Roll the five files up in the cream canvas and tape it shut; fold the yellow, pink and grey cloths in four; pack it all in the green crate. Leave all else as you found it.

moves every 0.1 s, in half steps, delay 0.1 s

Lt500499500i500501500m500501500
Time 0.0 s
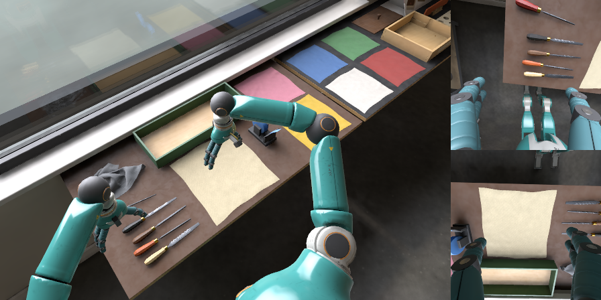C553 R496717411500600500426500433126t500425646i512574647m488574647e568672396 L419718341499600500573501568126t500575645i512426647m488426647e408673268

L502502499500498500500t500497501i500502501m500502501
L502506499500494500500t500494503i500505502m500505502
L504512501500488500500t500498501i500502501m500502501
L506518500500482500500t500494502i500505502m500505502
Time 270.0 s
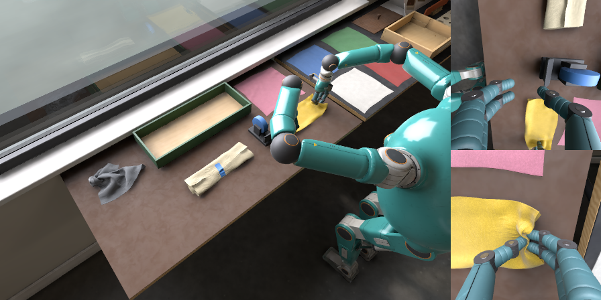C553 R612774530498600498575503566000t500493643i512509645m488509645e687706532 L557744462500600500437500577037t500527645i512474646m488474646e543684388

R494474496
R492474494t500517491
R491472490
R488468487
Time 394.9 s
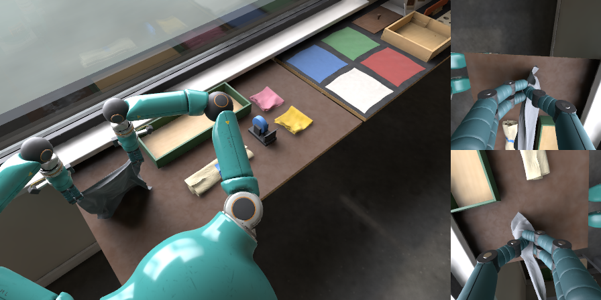C553 R421715404500600500546500411000t500496643i512502644m488506646e492670419 L377714369500600500438500579000t500506643i512494645m488493646e349666300

B495500500
B482500500
B466500500
B455500500
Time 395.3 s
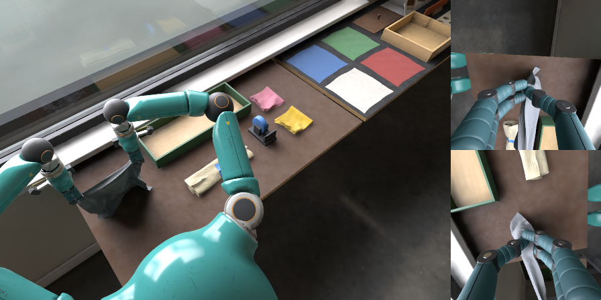C553 R422715402500600500546500411000t500496643i512502644m488506646e494670416 L378715368500600499438501579000t500506643i512494645m488493646e351666297

B452500500
R502500499 B457500500
B470500500
B487500500
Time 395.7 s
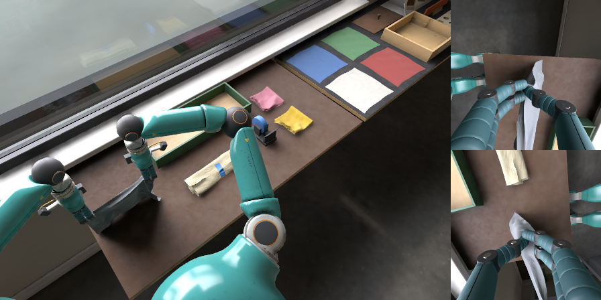C553 R435714385500600500546500411000t500496643i512502644m488506646e507670401 L392714350500600500438500579000t500506643i512494645m488493646e363666282

hold
hold
hold
hold
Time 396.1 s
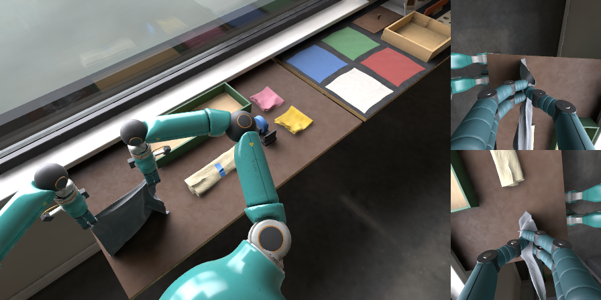C553 R437715383500600500546500411000t500496643i512502644m488506646e509670398 L393715349500600500438500579000t500506643i512494645m488493646e365666279

hold
hold
hold
hold
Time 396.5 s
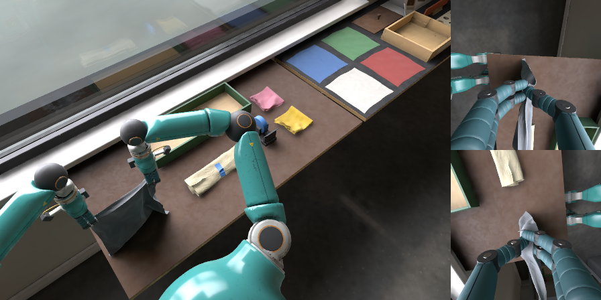C553 R437715383500600500546500411000t500496643i512502644m488506646e509670398 L393714349500600500438500579000t500506643i512494645m488493646e365666279

hold
hold
hold
hold
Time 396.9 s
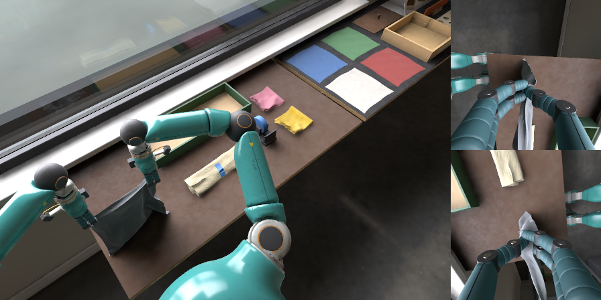C553 R437715383500600500546500411000t500496643i512502644m488506646e509670398 L393714348500600500438500579000t500506643i512494645m488493646e365666279

hold
hold
hold
hold
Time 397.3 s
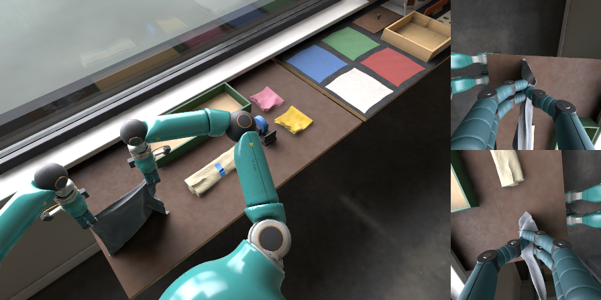C553 R437715383500600500546500411000t500496643i512502644m488506646e509670398 L393714348500600500438500579000t500506643i512494645m488493646e365666279

hold
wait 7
R505494496 L505494496
R510486493 L510488493
R517480488 L517480486
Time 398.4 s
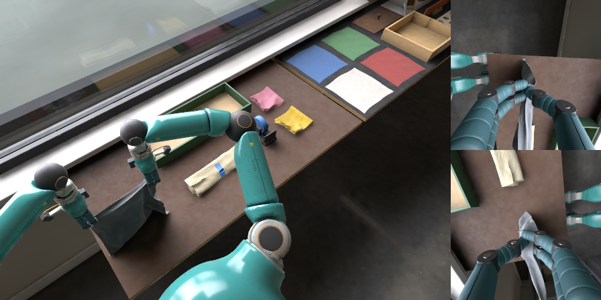C553 R437714383500600500546500411000t500496643i512502644m488506646e509670398 L394714348500600500438500579000t500506643i512494645m488493646e365666279

R522478483 L522478483
R527480479 L527480479
R528482476 L528484476
R528486476 L528486476
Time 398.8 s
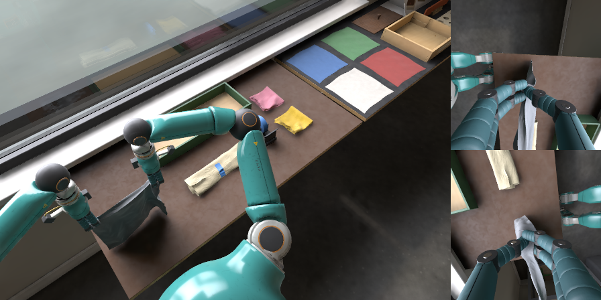C553 R442710379500600500547500411000t500496643i512502644m488506646e512667398 L398710344500600500438500579000t500506643i512494645m488493646e366664277

R526490477 L526488477
R523492480 L523492480
R517496486 L517496486
R508498493 L508498493
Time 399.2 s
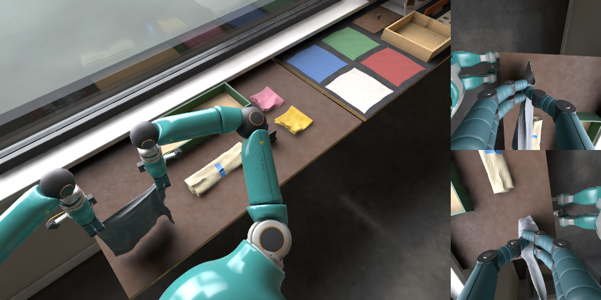C553 R447708374500600500546500411000t500496643i512502644m488506646e516666398 L404707339500600500438500579000t500506643i512494645m488493646e366662275

hold
hold
hold
hold
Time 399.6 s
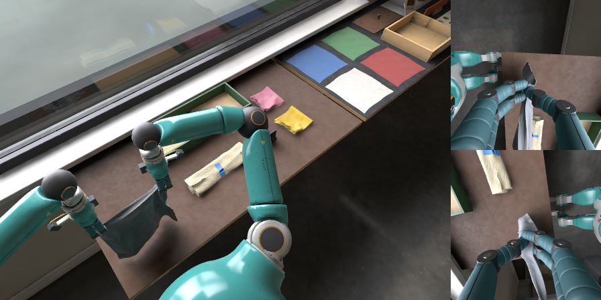C553 R449707373500600500546500411000t500496643i512502644m488506646e517666398 L405707339500600500438500579000t500506643i512494645m488493646e366662275

hold
hold
hold
hold
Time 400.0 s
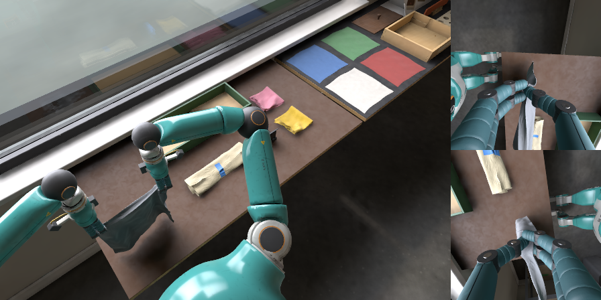C553 R449707373500600500546500411000t500496643i512502644m488506646e517666398 L405707339500600500438500579000t500506643i512494645m488493646e366662275

hold
hold
hold
hold
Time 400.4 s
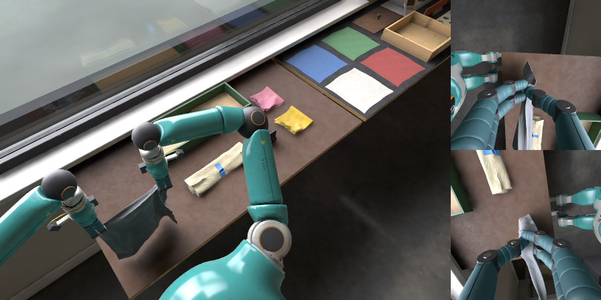C553 R449707373500600500546500411000t500496643i512502644m488506646e517666398 L405707339500600500438500579000t500506643i512494645m488493646e366662275

hold
hold
hold
hold
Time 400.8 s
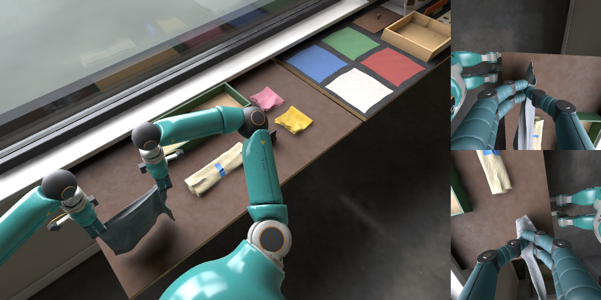C553 R449707373500600500546500411000t500496643i512502644m488506646e517666398 L405707339500600500438500579000t500506643i512494645m488493646e366662275

hold
hold
hold
hold
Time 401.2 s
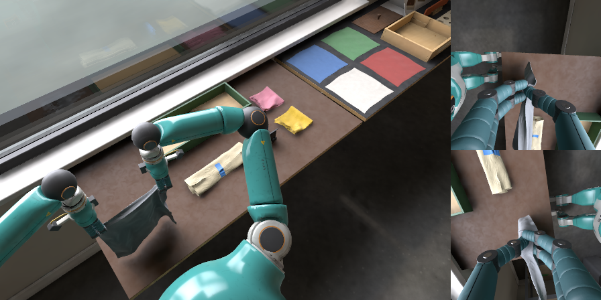C553 R449707373500600500546500411000t500496643i512502644m488506646e517666398 L405707339500600500438500579000t500506643i512494645m488493646e366662275

hold
hold
hold
hold
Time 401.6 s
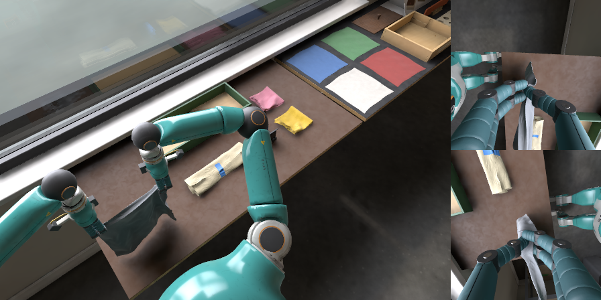C553 R449707373500600500546500411000t500496643i512502644m488506646e517666398 L405707339500600500438500579000t500506643i512494645m488493646e366662275

hold
hold
hold
hold
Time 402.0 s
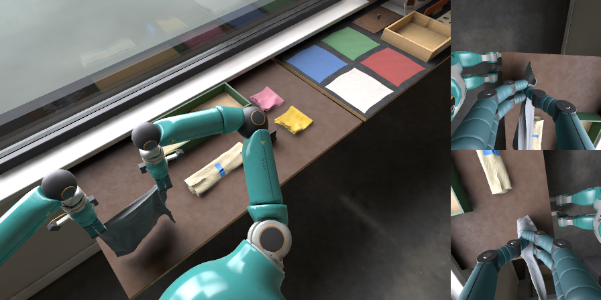C553 R449707373500600500546500411000t500496643i512502644m488506646e517666398 L405707339500600500438500579000t500506643i512494645m488493646e366662275

hold
hold
hold
hold
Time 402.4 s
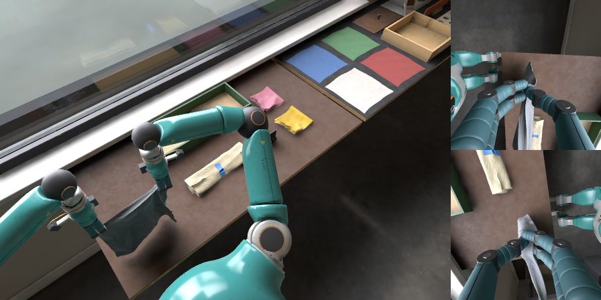C553 R449707373500600500546500411000t500496643i512502644m488506646e517666398 L405707339500600500438500579000t500506643i512494645m488493646e366662275

hold
hold
hold
hold
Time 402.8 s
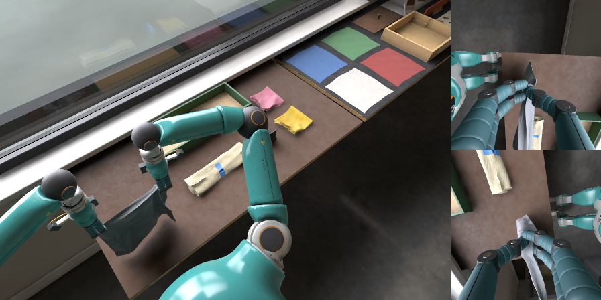C553 R449707373500600500546500411000t500496643i512502644m488506646e517666398 L405707339500600500438500579000t500506643i512494645m488493646e366662275

hold
hold
hold
hold
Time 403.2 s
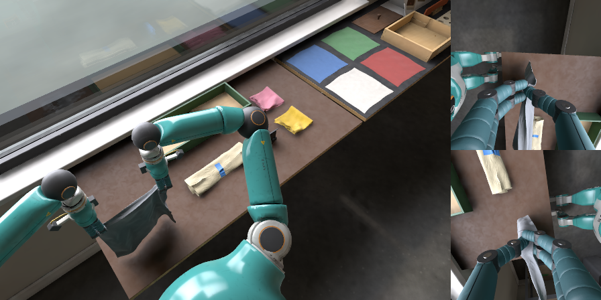C553 R449707373500600500546500411000t500496643i512502644m488506646e517666398 L405707339500600500438500579000t500506643i512494645m488493646e366662275

hold
hold
R505500503 L505500503
R510502505 L510502505
R517502507 L518502509
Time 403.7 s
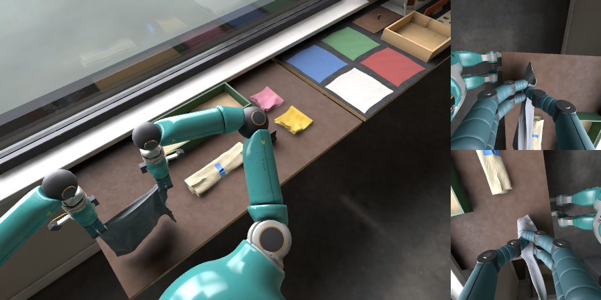C553 R449707374500600500546500411000t500496643i512502644m488506646e517666398 L405707339500600500438500579000t500506643i512494645m488493646e366662276

R520504510 L520502510
R523504514 L523504512
R523506514 L523506514
R523506514 L523508514
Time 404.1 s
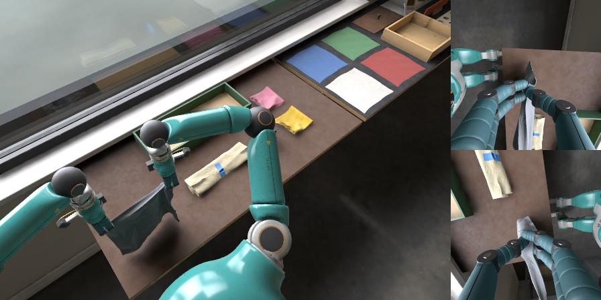C553 R454708376500600500546500411000t500496643i512502644m488506646e522667399 L410708341500600500438500579000t500506643i512494645m488493646e368661279

R522508516 L521508514
R524510517 L524510515
R524512515 L524512517e513494521
R519512513 L519512515
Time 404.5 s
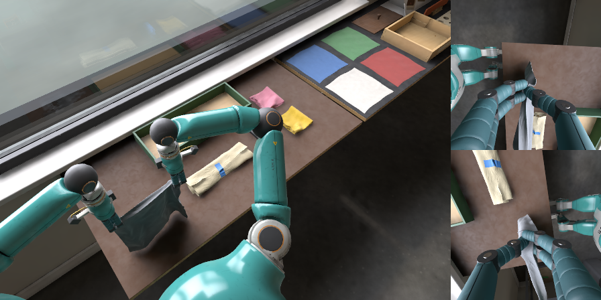C553 R459710379500600500546500411000t500496643i512502644m488506646e528668400 L415710344500600500438500579000t500506643i512494645m488493646e370661284

R513514506 L511512507
R497514499 L497514499
R485512492 L484514490
R475512487 L477512486
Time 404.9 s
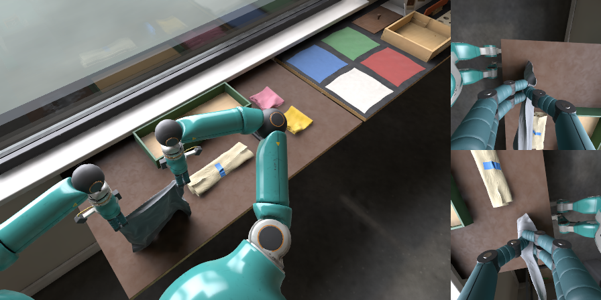C553 R460713380500600500546500411000t500496643i512502644m488506646e531670400 L417713346500600500438500579000t500506643i512494645m488493646e371661286

R472512486 L475512487
R474510490e477496499 L474510490
R473508494 L472510492
R472508496 L472508496
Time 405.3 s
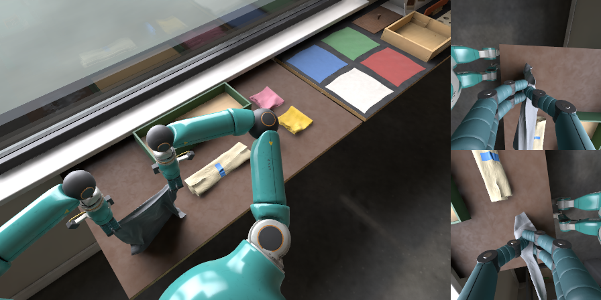C553 R454716378500600500546500411000t500496643i512502644m488506646e525670400 L411715343500600500438500579000t500506643i512494645m488493646e368663282

R472508498 L473508500
R475508502 L473508502
R477508507 L477508505
R478510509 L478510509
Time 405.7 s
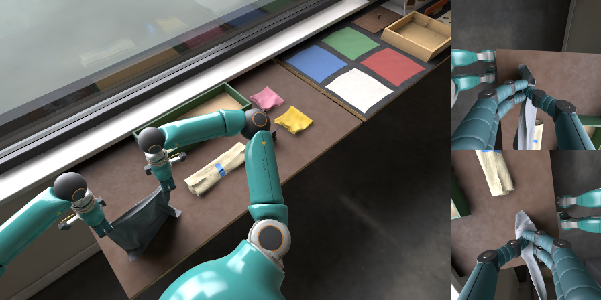C553 R449717378500600500546500411000t500496643i512502644m488506646e519670400 L405717343500600500438500579000t500506643i512494645m488493646e366665279

R478510511 L478510511
R479510513 L479510513
R481508514 L481508514
R485506511 L485506513
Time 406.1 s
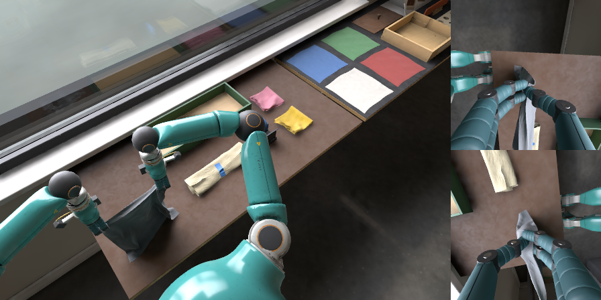C553 R444720381500600500546500411000t500496643i512502644m488506646e515672400 L400719346500600500438500579000t500506643i512494645m488493646e365667279

R488506508 L488504510
hold
R499500503
hold
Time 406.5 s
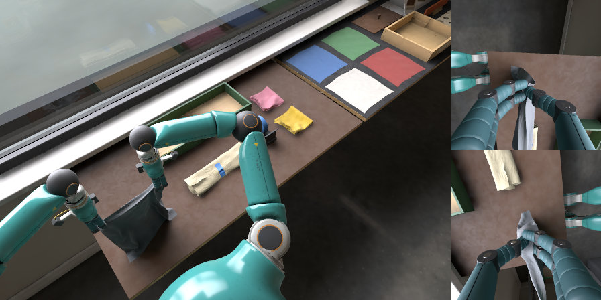C553 R442721382500600500546500411000t500496643i512502644m488506646e513673400 L398720348500600500438500579000t500506643i512494645m488493646e365668280

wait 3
L500500500
hold
hold
R497492505 L496492508
R494482513 L492484513
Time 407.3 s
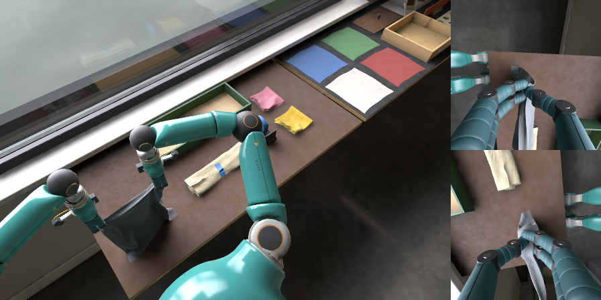C553 R442720383500600500546500411000t500496643i512502644m488506646e513673400 L398720348500600500438500579000t500506643i512494645m488493646e365668280

R488474521 L490476520
R484472528 L486470528
R481472531 L481470533
R480472536 L478472536
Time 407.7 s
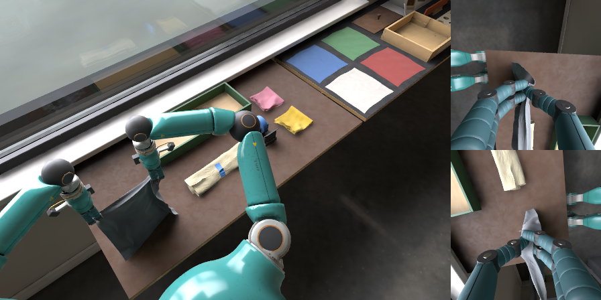C553 R439715388500600500546500411000t500496643i512502644m488506646e512671400 L396714353500600500438500579000t500506643i512494645m488493646e367667283

R477474541 L477476541
R475478541 L476478543
R474484544 L474482544
R474488544 L472488545e522496531
